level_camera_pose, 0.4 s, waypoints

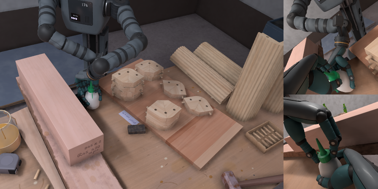R -132 885 904, 44 53 -73, -84 -5 -54, 43, tips 35 18 123, 24 74 125, 7 79 125, -10 44 55, -22 42 51. L -145 817 913, 0 100 1, 66 0 -75, 18, tips 30 -26 123, 20 -64 126, 4 -55 124, -13 -56 122, -28 -57 110. Camera 921, 7 67 74, 99 -10 0
R467721476544553427416495446043t500500500i500500500m500500500r500500500l500500500 L464704478500600501566500425018t500500500i500500500m500500500r500500500l500500500

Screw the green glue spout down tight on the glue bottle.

R468724478547553429418497443028t485527494i498485497m500483496r501498501 L464704477500600500562500422003t478469487i500521492m501500500
